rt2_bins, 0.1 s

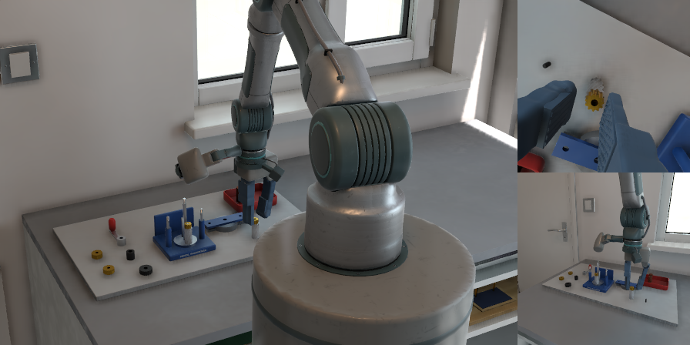R 584 -109 65, -1 1 -100, -15 99 1, 25. Base. Camera -915 680 977, 80 -43 -43, -47 -88 1

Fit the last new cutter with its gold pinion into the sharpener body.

0 128 128 123 128 128 128 183 128 128 128
